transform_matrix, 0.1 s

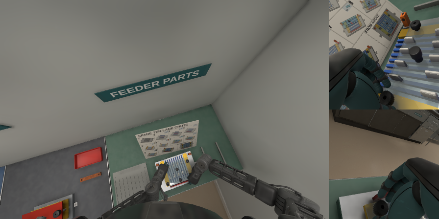R 71 -199 61, 0 1 -100, -90 44 1, 32, tips 15 23 124, 24 69 125, 6 70 125, -10 40 65. L 109 5 62, 0 -1 -100, -89 45 0, 31, tips 15 -24 125, 24 -70 126, 6 -70 125, -10 -40 66. Base. Head 0 69. Camera 216 0 992, 36 0 -93, 0 -100 0
right matrix: -0.444 -0.896 -0.005 0.071 -0.896 0.444 0.010 -0.199 -0.007 0.008 -1.000 0.061; gripper: 0.032; thumb: 0.015 0.023 0.124; index: 0.024 0.069 0.125; middle: 0.006 0.070 0.125; ring: -0.010 0.040 0.065
left matrix: -0.451 -0.893 -0.004 0.109 -0.893 0.451 -0.006 0.005 0.007 0.001 -1.000 0.062; gripper: 0.031; thumb: 0.015 -0.024 0.125; index: 0.024 -0.070 0.126; middle: 0.006 -0.070 0.125; ring: -0.010 -0.040 0.066
base: 0.000 0.000 0.000
head: 0.000 1.201

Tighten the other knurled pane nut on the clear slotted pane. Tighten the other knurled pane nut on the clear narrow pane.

right matrix: 0.002 -1.000 -0.006 0.072 -1.000 -0.002 -0.002 -0.199 0.002 0.006 -1.000 0.062; ring: -0.010 0.040 0.066
left matrix: 0.003 -1.000 0.006 0.109 -1.000 -0.003 0.003 0.006 -0.003 -0.006 -1.000 0.062; thumb: 0.016 -0.024 0.124; middle: 0.006 -0.069 0.125
head: 0.002 1.198
